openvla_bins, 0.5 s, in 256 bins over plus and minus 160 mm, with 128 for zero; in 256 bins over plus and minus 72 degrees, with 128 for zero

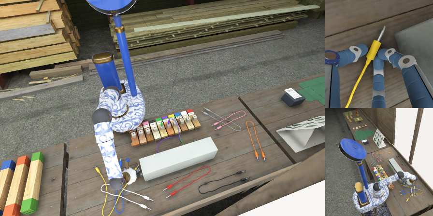R -171 416 1060, 21 20 96, 88 38 -27, 12, tips 0 -30 146, 8 2 148, -5 2 146. Base. Camera 1092, -3 -64 -77

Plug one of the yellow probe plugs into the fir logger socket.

128 130 130 128 128 128 0 128 133 128 128 128 128 128 128 128 128 128 128
